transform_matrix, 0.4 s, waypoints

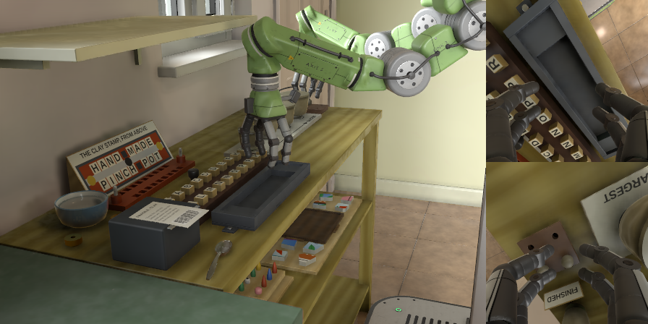R 521 -384 63, 0 0 -100, 42 91 0, 31, tips 19 -24 147, 18 24 147, -18 23 146, -18 -23 147. L 383 358 79, 0 0 -100, -82 57 0, 73, tips 19 45 146, 18 -44 146, -18 -44 146, -18 45 146. Base. Camera -61 1462 453, 39 -87 -31, -91 -40 -3
right matrix: -0.910 0.415 0.002 0.521 0.415 0.910 -0.002 -0.384 -0.003 -0.001 -1.000 0.063; gripper: 0.031; thumb: 0.019 -0.024 0.147; index: 0.018 0.024 0.147; middle: -0.018 0.023 0.146; ring: -0.018 -0.023 0.147
left matrix: -0.574 -0.819 -0.001 0.383 -0.819 0.574 -0.001 0.358 0.001 0.001 -1.000 0.079; gripper: 0.073; thumb: 0.019 0.045 0.146; index: 0.018 -0.044 0.146; middle: -0.018 -0.044 0.146; ring: -0.018 0.045 0.146
base: 0.000 0.000 0.000

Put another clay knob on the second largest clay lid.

right matrix: -0.910 0.415 0.002 0.521 0.415 0.910 -0.002 -0.383 -0.002 -0.001 -1.000 0.053
left matrix: -0.574 -0.819 -0.001 0.383 -0.819 0.574 -0.002 0.358 0.002 0.000 -1.000 0.079; gripper: 0.074; thumb: 0.019 0.044 0.146; index: 0.018 -0.046 0.146
